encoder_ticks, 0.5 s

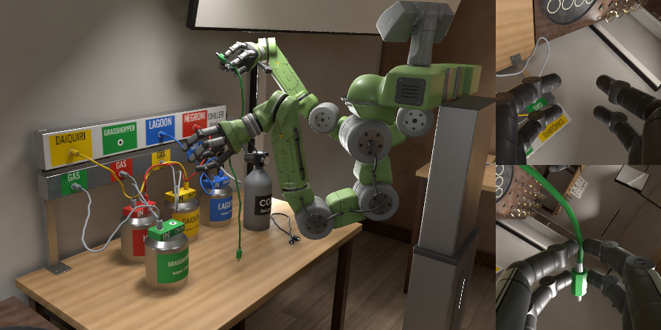R joints -18 53 51 38 114 -110 -35, 530 203 665, -15 98 -13, -55 3 83, 3, tips 18 -7 148, 18 12 148, -18 14 146, -18 -14 146. L joints 39 -16 72 110 121 136 -8, 400 496 453, 59 64 -49, -23 72 65, 34, tips 18 25 146, 18 -25 147, -18 -25 146, -18 25 147. Torso joints 705. Base. Camera -367 1302 767, 57 -77 -28, -80 -60 4
1847,2649,2625,2478,3340,798,1645,3,18,-7,148,18,12,148,-18,14,146,-18,-14,146,2492,1871,2872,3305,3430,3595,1959,34,18,25,146,18,-25,147,-18,-25,146,-18,25,147,705,0,0,2048

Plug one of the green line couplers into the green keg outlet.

1849,2649,2627,2479,3342,797,1647,0,19,13,138,18,-16,133,-18,-9,136,-18,9,136,2491,1869,2874,3306,3427,3597,1958,34,18,24,146,18,-25,147,-18,-25,146,-18,25,146,705,0,0,2048
